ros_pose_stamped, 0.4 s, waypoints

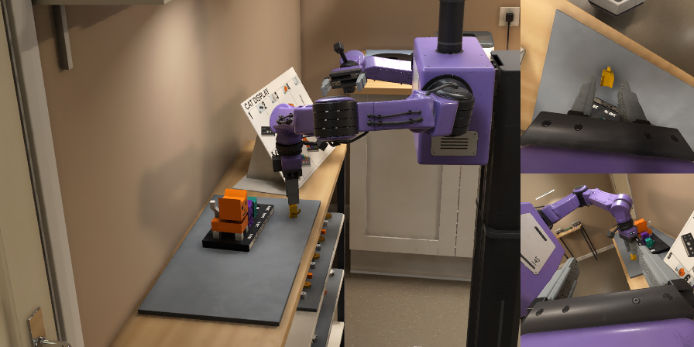R 326 -219 273, 15 99 -7, 97 -16 -19, 94. L 444 101 73, -3 0 -100, -20 98 0, 36. Base. Camera 260 1917 893, 13 -91 -38, -99 -13 -4
right_pose: {position: {x: 0.3259, y: -0.2193, z: 0.2734}, orientation: {x: -0.598, y: -0.422, z: -0.474, w: 0.490}}
right_gripper: {position: 0.0940}
left_pose: {position: {x: 0.4438, y: 0.1010, z: 0.0727}, orientation: {x: 0.102, y: -0.995, z: 0.000, w: 0.018}}
left_gripper: {position: 0.0365}
base: {forward: 0.0000, left: 0.0000, turn_left: 0.000}

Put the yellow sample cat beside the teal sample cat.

right_pose: {position: {x: 0.3260, y: -0.2192, z: 0.2734}, orientation: {x: -0.598, y: -0.422, z: -0.474, w: 0.490}}
left_pose: {position: {x: 0.4432, y: 0.1009, z: 0.0418}, orientation: {x: 0.103, y: -0.995, z: 0.000, w: 0.018}}
